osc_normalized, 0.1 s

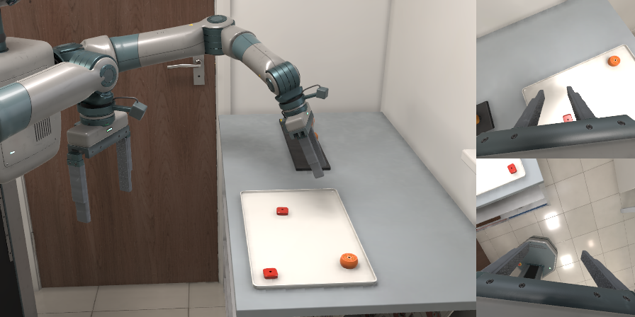R 486 -191 1076, 0 0 -100, 0 -100 0, 128. L 754 368 958, 39 8 -91, 20 -98 0, 56. Base. Camera 1161 -1058 1644, -37 83 -41, 91 41 0

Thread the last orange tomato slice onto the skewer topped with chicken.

[0.000, 0.000, 0.000, 0.000, 0.000, 0.000, -1.00, 0.084, -0.125, -0.030, -0.009, 0.007, -0.044, 0.13, 0.000, 0.000, 0.000]
